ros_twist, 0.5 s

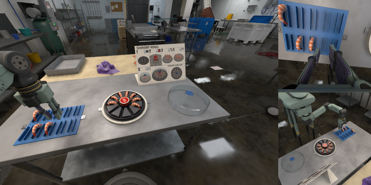R 604 301 949, 0 -1 -100, 11 -99 1, 27. Base. Camera 240 -19 1312, 76 -17 -63, -21 -98 0

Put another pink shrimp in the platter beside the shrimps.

twist: {linear: {x: -0.009, y: 0.096, z: -0.045}, angular: {x: 0.00, y: 0.00, z: -0.21}}
gripper: {position: 0.027}
cmd_vel: {linear: {x: 0.000, y: 0.000}, angular: {z: 0.000}}
